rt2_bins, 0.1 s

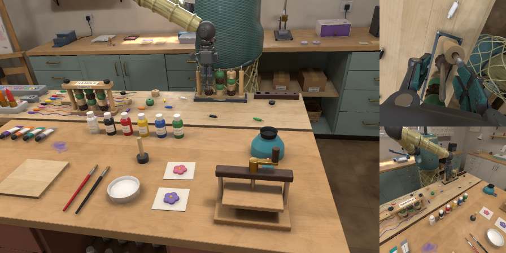R 536 121 944, 0 0 -100, -97 -26 0, 58. Base. Camera 1735 662 1467, -75 -42 -51, -44 89 -7

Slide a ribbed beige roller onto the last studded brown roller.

0 128 127 146 128 128 128 124 128 128 128
